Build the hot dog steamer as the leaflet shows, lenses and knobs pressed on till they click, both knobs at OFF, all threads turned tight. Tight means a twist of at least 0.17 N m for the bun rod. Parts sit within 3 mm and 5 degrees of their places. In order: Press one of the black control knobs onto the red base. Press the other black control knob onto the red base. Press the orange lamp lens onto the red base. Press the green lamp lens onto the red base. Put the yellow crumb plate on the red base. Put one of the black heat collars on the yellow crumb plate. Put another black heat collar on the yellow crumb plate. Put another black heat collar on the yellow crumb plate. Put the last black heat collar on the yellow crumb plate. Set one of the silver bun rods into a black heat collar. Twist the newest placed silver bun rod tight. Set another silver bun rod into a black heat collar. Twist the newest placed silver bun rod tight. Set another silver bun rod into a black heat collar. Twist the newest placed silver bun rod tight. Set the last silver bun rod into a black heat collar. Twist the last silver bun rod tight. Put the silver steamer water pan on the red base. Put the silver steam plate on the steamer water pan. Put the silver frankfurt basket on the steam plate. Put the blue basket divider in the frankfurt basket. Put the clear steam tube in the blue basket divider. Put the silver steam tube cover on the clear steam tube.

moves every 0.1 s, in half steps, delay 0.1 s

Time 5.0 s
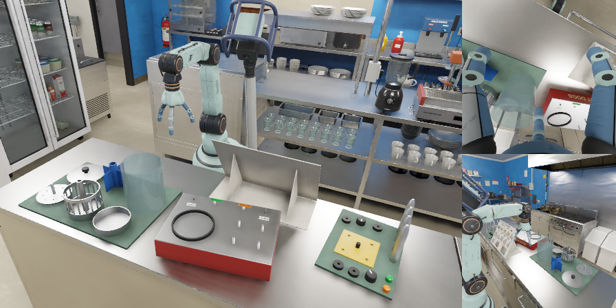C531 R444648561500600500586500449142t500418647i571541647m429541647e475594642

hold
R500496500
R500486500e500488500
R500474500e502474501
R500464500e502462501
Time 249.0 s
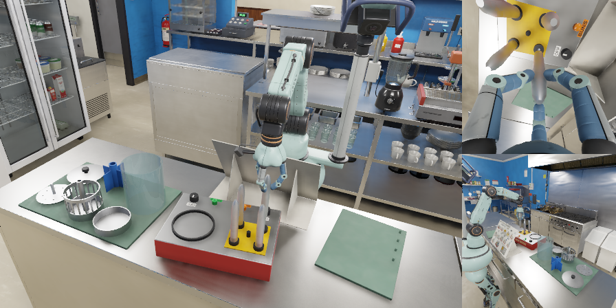C531 R530647451500600500553500585017t500484646i514508646m485509646e558564531

R501530498503500499500
R501540498
R501540498
R502530501
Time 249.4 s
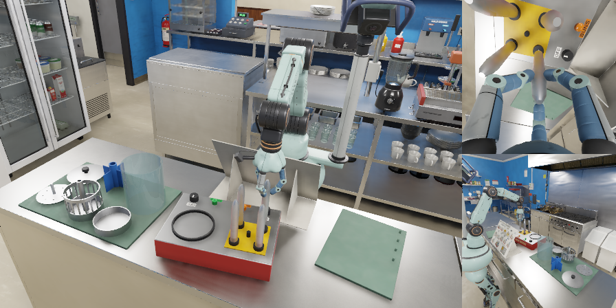C531 R530653450500600501553499585017t500484646i514508646m485509646e557565529

R502520501
R500516500t500519490i474486482m525485483
R500514500
R500508500
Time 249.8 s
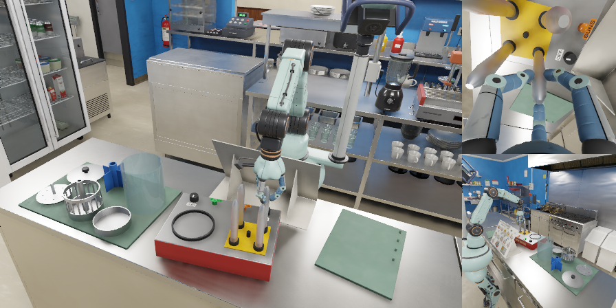C531 R531658450500600501553499585017t500484646i514508646m485509646e557566528

hold
hold
R500502500500534500500
R500502500500570500500
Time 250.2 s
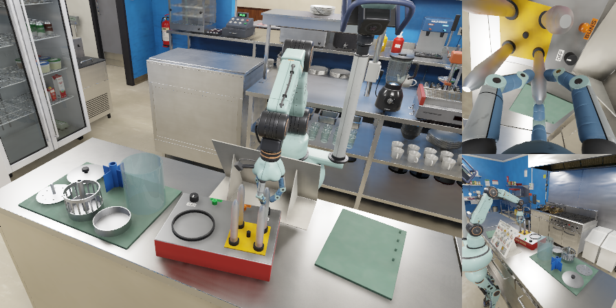C531 R531659450500600501553499585017t500484646i514509646m485509646e557566527

R500502500500596500500
R500502500500610500500
R500502500500618500500
R500502500501618498500
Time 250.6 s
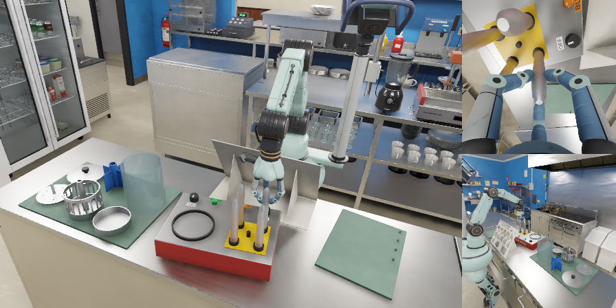C531 R531659451500600500593499536017t500484646i514509646m485509646e557566528

R498502499501620498500
R498502499500620500500
R500502500500616500500
R498502499500616500500
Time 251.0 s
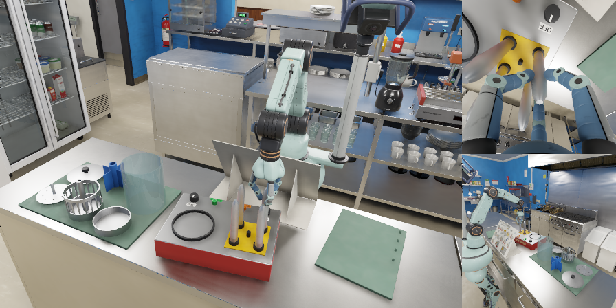C531 R531659451501600500587499451017t500484646i514509646m485509646e557566528

R498502499500616500500
R499502497500618500500
R498502499501618498500
R498502499501616498500
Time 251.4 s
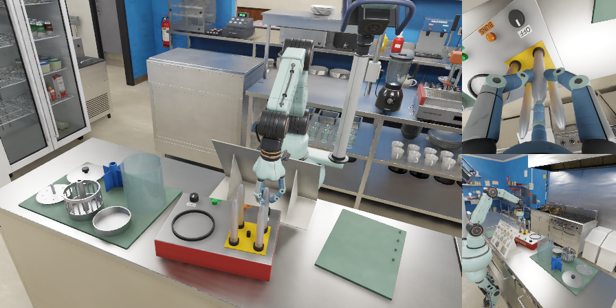C531 R531659451500600499519499402017t500484646i514508646m485509646e557566529

R498502499500618500500
R498502499500618500500
R498502499500618500500
R498502499500616500500
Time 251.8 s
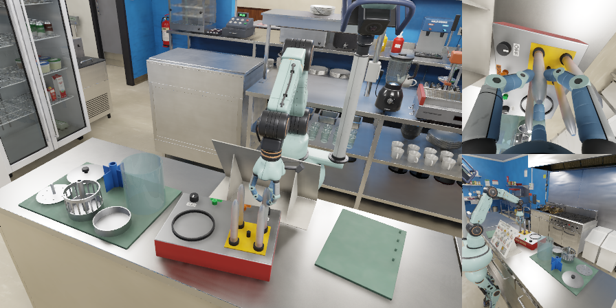C531 R531659450500600499437499422017t500484646i514508646m485509646e557566528

R498502499500614500500
R498502499500618500500
R498502499500618500500
R498502499500618500500
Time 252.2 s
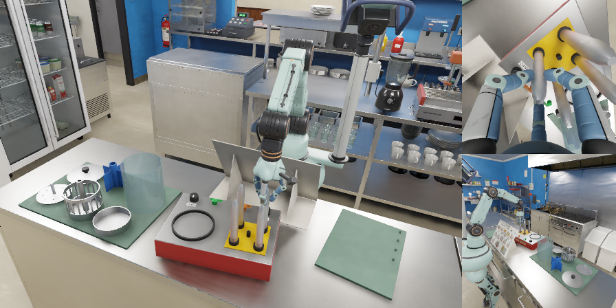C531 R531659450499600499400499497017t500484646i514508646m485509646e557566528

R498502499500616500500
R498502499500614500500
R498500499502618501500
R498500499502616501500
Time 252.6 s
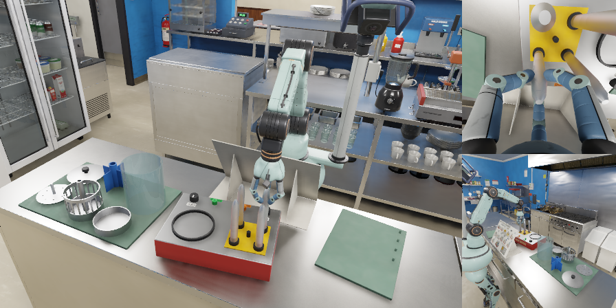C531 R531659450499600500433500574017t500484646i514508646m485509646e557566528

R498500499500602500500
R499500502500584500500
R500500500500548500500
hold
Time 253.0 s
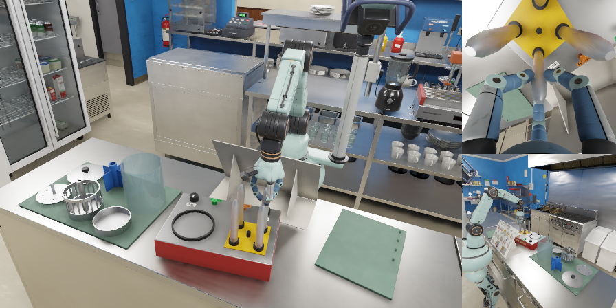C531 R531659450500600501502499600017t500484646i514509646m485509646e557566527

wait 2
Rt500510495i486492492m514492492
Rt500501500i499500500m501500500
Rt500498500i502501500m498501500
R500500500500494500500t500496500i503502500m497502500
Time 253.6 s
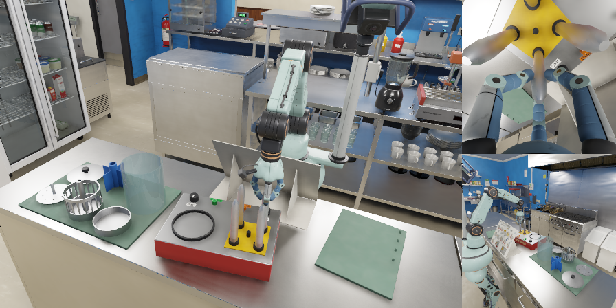C531 R531659450500600501510499600020t500483646i515510647m483510647e557566527

R500502500500466500500t500494500i505503500m496502500
R500502500500434500500i505502500m496502500
R500502500500408500500m498501500
R500500500500392500500
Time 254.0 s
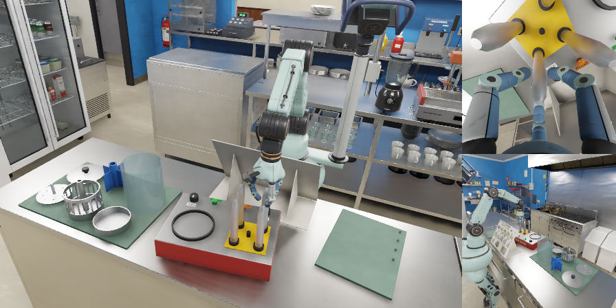C531 R531659450499600501475499597031t500477646i520512647m479512647e557566527

R500500500498386499500
R500500500498384499500
R500500500500384500500
R500500500500382500500
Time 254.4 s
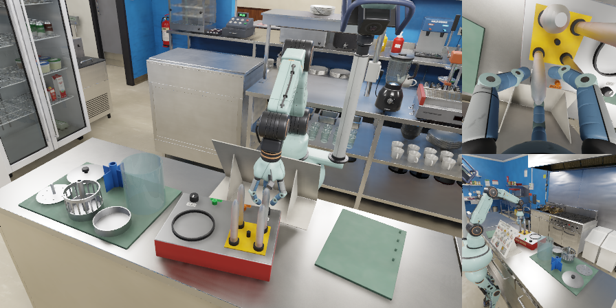C531 R531659450499600500411499545032t500476646i521512647m479512647e557566528

R500500500500384500500
R500500500500382500500
R500500500501382498500
R500500500501384498500
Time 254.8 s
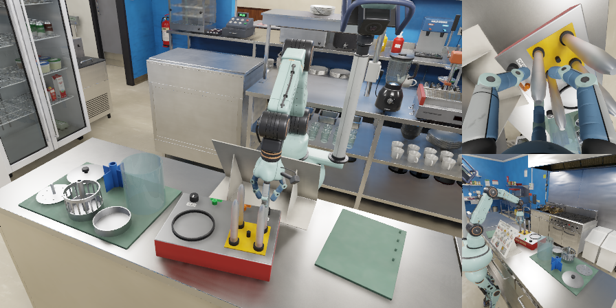C531 R531659450499600500408499461032t500476646i521512647m479512647e557566528

R498500499500384500500
R500500500500384500500
R500500500500384500500
R500500500500384500500
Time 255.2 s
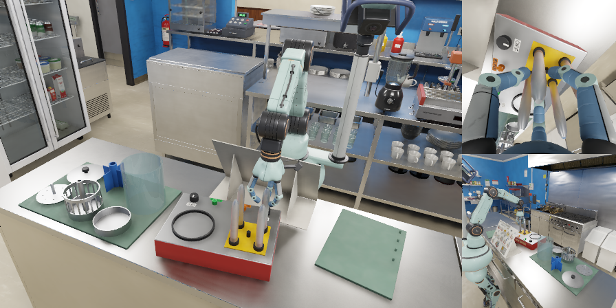C531 R531659450500600500471500404032t500476646i521512647m479512647e557566528

R500500500500384500500
R500500500500384500500
R500500500500380500500
R500500500500382500500
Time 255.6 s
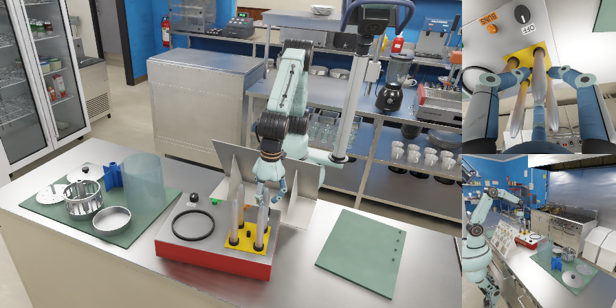C531 R531659450500600500554500416032t500476646i521512647m479512647e557566528

R500500500500384500500
R500500500500384500500
R500500500500384500500
R500500500500384500500
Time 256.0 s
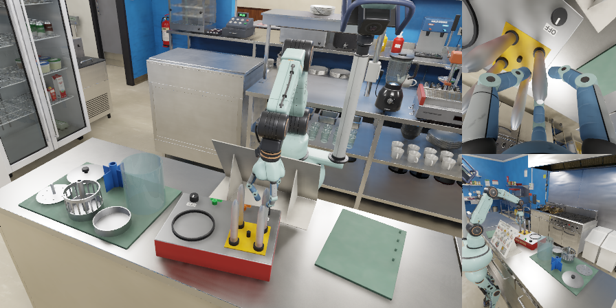C531 R531659450500600500599500487032t500476646i521512647m479512647e557566528

R500500500500384500500
R500500500500384500500
R500500500500398500500
R500500500500414500500
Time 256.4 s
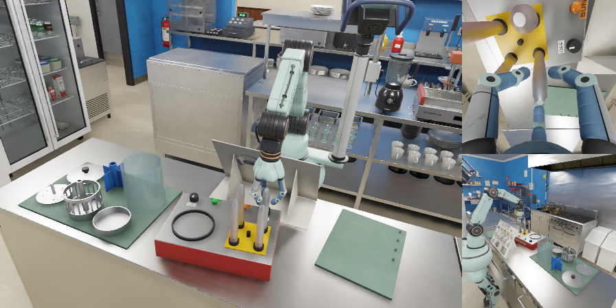C531 R531659450500600500575500566032t500476646i521512647m479512647e557566528

R502500501500452500500
hold
hold
hold
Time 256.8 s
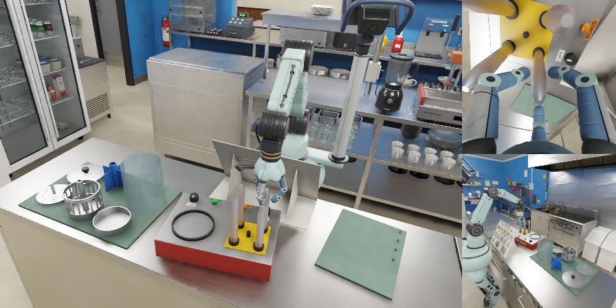C531 R531659450500600500552500585032t500476646i521512647m479512647e557566528

Rt500504500i495497500m504498500
hold
Rt500504500i495497500m504498500
Rt500504500i495497500m504497500
Rt500504500i495497500m504497500
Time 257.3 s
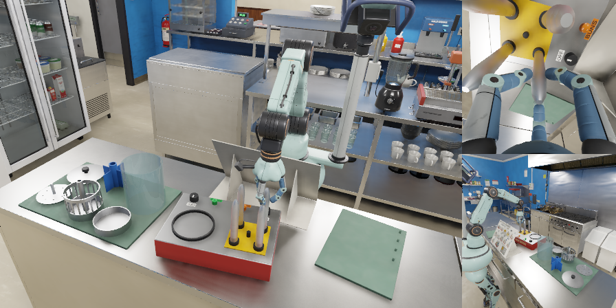C531 R531659450500600500552500585023t500481646i517510647m483510647e557566528

Rt500501500i498499499m501499500
Rt500507496i489494493m510494494
Rt500515492i479488486m520489487
Rt500521489i473485481m526485482
Rt500520489i474485482
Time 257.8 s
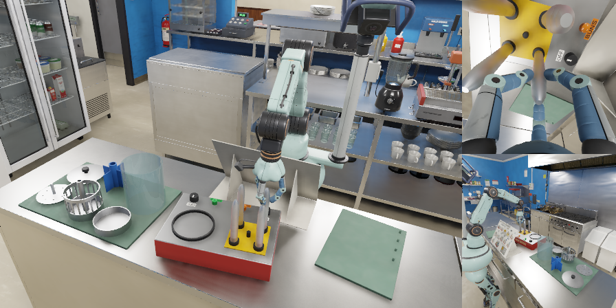C531 R531659450500600501552500585018t500483646i515508646m485509646e557566528

R498498499500516500500m525486483
R500498500500550500500t500519490
R500498500500580500500
R500498500500600500500
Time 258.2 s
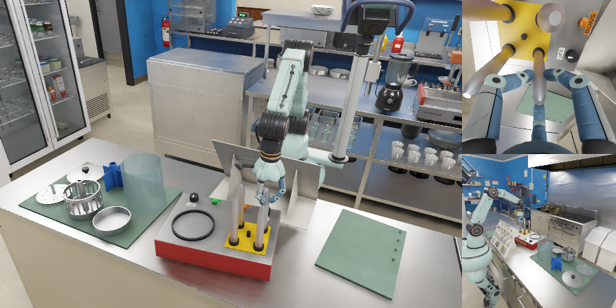C531 R531659450500600501566500575017t500484645i514508646m485509646e557566528

R500498500499614502500
R500498500499618502500
R499498497500618500500
R499498497500618500500
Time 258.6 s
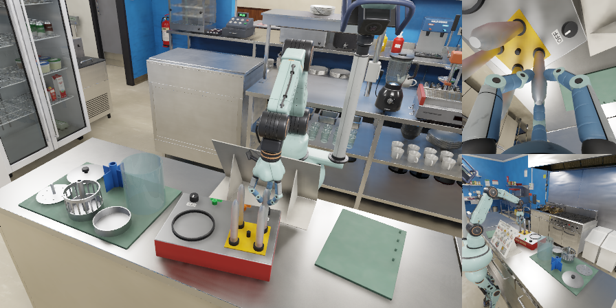C531 R531659451500600500600500506017t500484646i515508646m485509646e557566528

R498498499500618500500
R498498499500618500500
R498498499500618500500i473487482m524485483
R498498499500616500500
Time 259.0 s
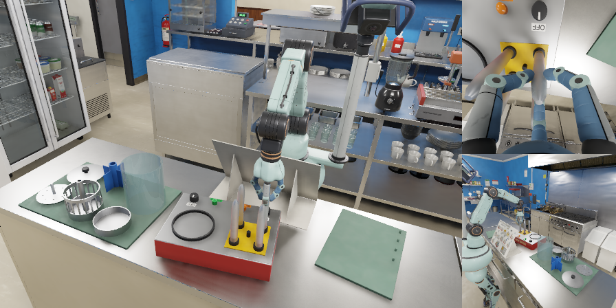C531 R531660450500600500568500427017t500483646i515507646m486509646e557566528

R498498499500616500500
R498498499500618500500
R498498499500618500500
R498498499500616500500
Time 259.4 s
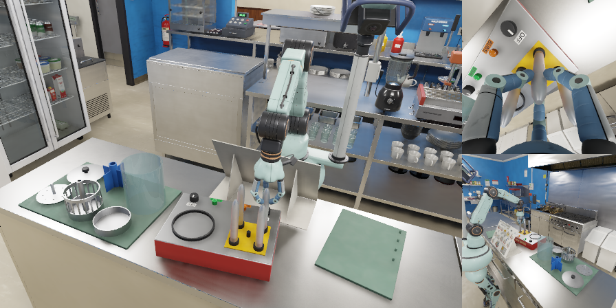C531 R531660450500600500488500401017t500483646i515507646m486509646e557566528

R498498499500618500500
R498498499500620500500
R498498499500618500500
R498498499500616500500
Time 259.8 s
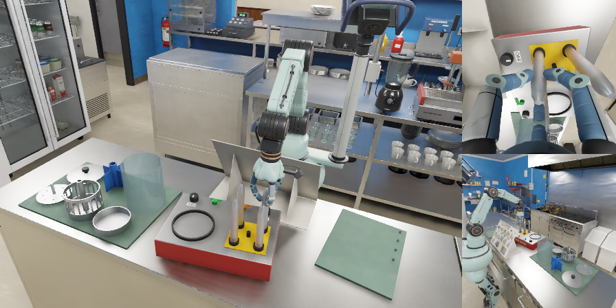C531 R531660450500600500416500446017t500483646i515507646m486509646e557566528

R498498499499616502500t500519489i473488482m524485483
R498498499499614502500
R498498499500618500500
R497498501500618500500
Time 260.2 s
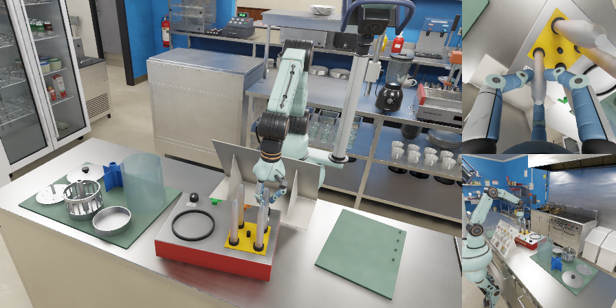C531 R531660450500600500404500528017t500483646i514508646m485508646e557566528

R497498501500618500500
R500498500500618500500
R500498500500610500500
R498498499500598500500
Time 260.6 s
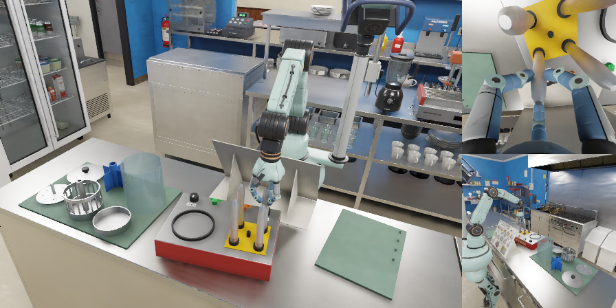C531 R531660450500600500459500591017t500483646i514508646m485509646e557566528

R498498499500568500500
R500498500500532500500
hold
Rt500516492i477489486m522486486
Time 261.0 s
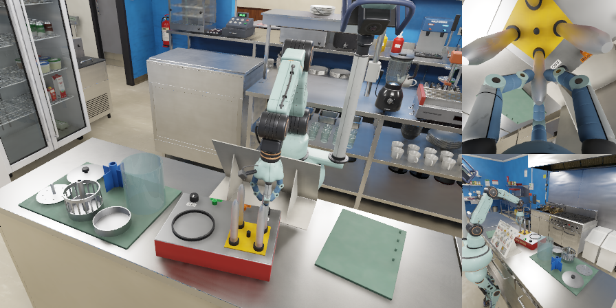C531 R531660450500600500509500600017t500484645i514508646m485509646e557566528

Rm521487486
Rt500508496i488494494m511493494
Rt500501500i499500500m501500500
R500496500t500498500i502501500m499501500
Rt500496500i503502500m497502500
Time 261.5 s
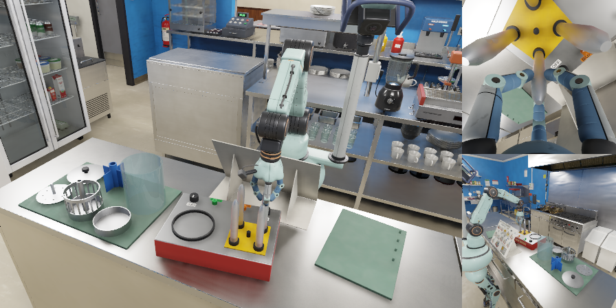C531 R531659450500600500509500600020t500482646i515509647m484510647e557566528

Ri503502499
hold
Rt500499500i503502500m498501500
Rt500498500
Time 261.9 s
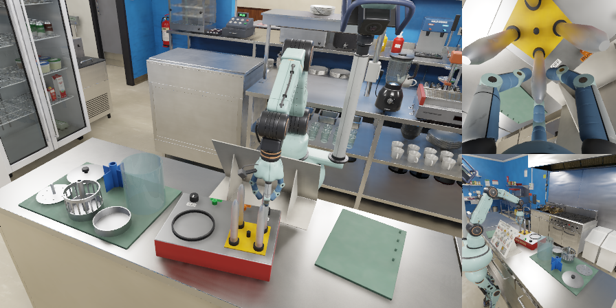C531 R531659450500600500509500600027t500479646i518511646m481511646e557566528

hold
hold
R500502500500482500500t500499501m499500500
R500502500500450500500
R500502500500420500500
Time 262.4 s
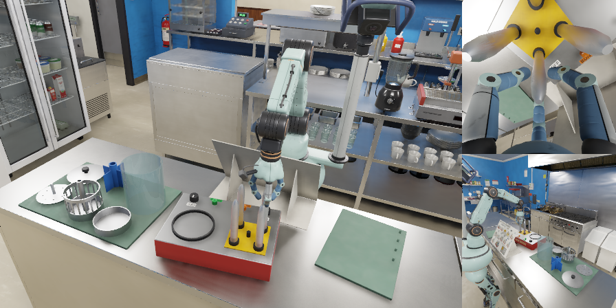C531 R531659450500600500499500600031t500476646i520512646m480512646e557566528

R500500500500396500500
R500500500500386500500
R498500499500384500500
R498500499500384500500
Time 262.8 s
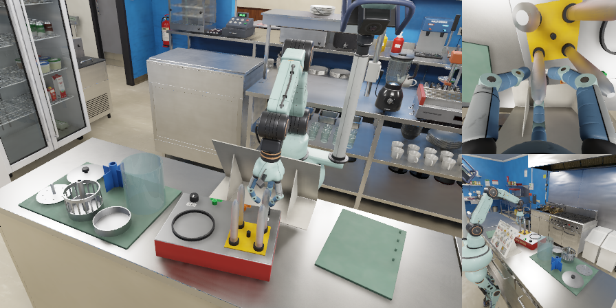C531 R531660450500600500430500571031t500476647i520512646m479512647e557566528

R500500500500382500500
R500498500500382500500
R500498500500386500500
R500500500500386500500
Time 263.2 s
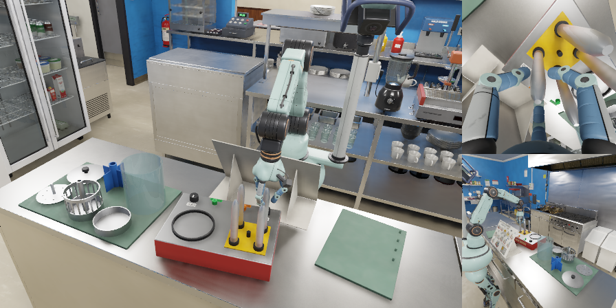C531 R531659450500600500400500493031t500476647i520512646m479512647e557566528

R500500500500382500500
R500500500500384500500
R500500500500384500500
R500500500500384500500
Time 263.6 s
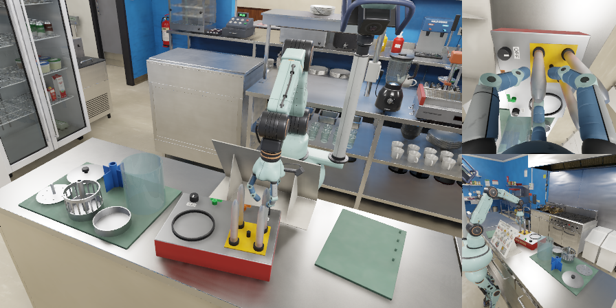C531 R531659450500600500441500419031t500476647i520512646m479512647e557566528

R500500500500382500500
R500500500500384500500
R500500500500386500500
R500500500500382500500
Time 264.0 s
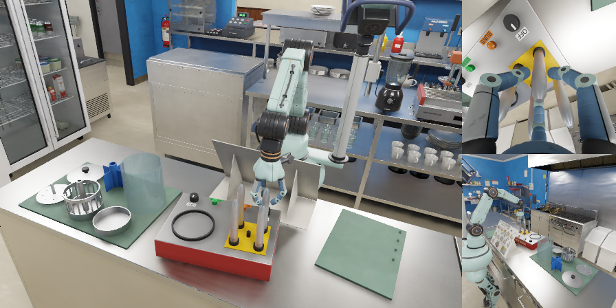C531 R531659450500600500524500403031t500476647i520512646m479512647e557566528

R500500500500382500500
R500500500500384500500
R500500500500384500500
R500500500500384500500
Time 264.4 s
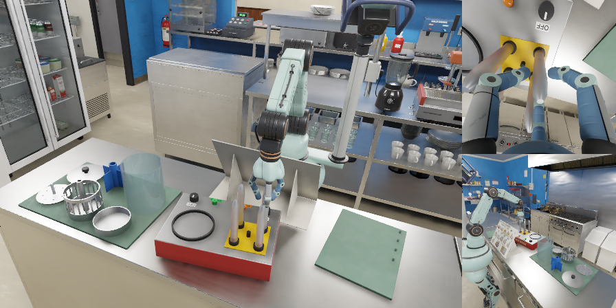C531 R531659450500600500590500455031t500476647i520512646m479512647e557566528

R500500500500382500500
R500500500499382502500
R500500500499382502500
R500500500500392500500
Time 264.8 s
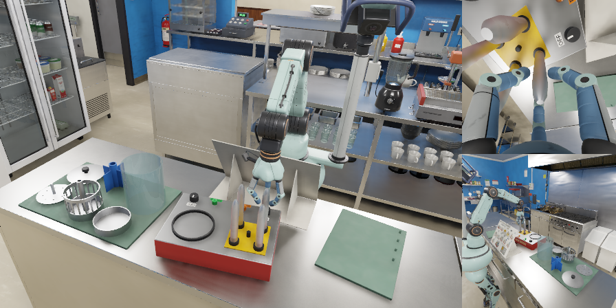C531 R531659450500600500591500541031t500476647i520512646m479512647e557566528

R500500500500406500500
R500500500500432500500
R500500500500470500500
R500500500500492500500
